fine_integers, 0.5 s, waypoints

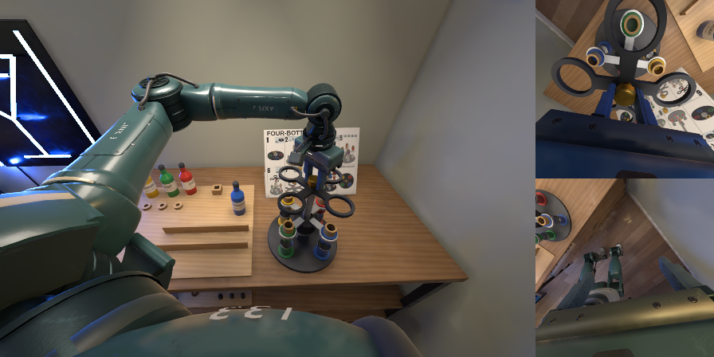R 310 -278 460, 0 0 -100, 0 -100 0, 110. L 483 116 279, 12 -6 -99, 42 91 0, 32. Base. Head 30 40. Camera 103 43 597, 66 38 -64, 50 -87 0
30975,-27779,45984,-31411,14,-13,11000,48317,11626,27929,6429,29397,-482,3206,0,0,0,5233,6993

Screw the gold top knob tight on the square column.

30980,-27800,45961,-31409,14,-7,11000,48136,11356,28021,21363,21513,-1758,2221,-4,-8,-2,5218,6988
